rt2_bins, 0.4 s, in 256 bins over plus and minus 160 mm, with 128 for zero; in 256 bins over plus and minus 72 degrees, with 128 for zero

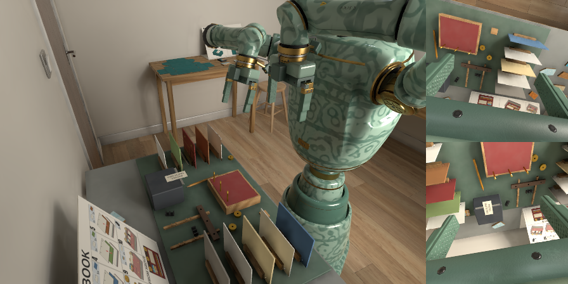R 407 -82 328, 32 13 -94, -13 99 9, 110. L 386 143 408, -1 0 -100, 0 100 0, 110. Base. Camera 799 627 699, -33 -77 -54, -91 41 -2

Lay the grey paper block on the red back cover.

0 112 120 120 121 138 118 0 128 128 128 128 128 128 0 128 128 128
